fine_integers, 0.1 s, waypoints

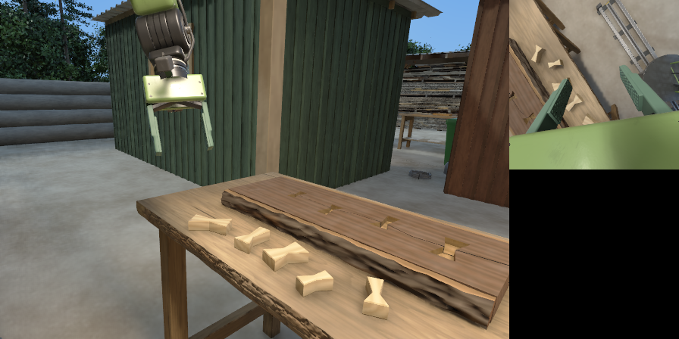R 596 -165 1141, 6 -49 -87, -100 1 -7, 84. Base. Camera 502 -739 1245, 37 90 -25, 93 -38 3
59645,-16534,114118,19350,-19868,5789,8400,0,0,0

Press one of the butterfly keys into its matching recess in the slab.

66679,-20475,108118,18430,-18928,6731,8400,0,18,-3
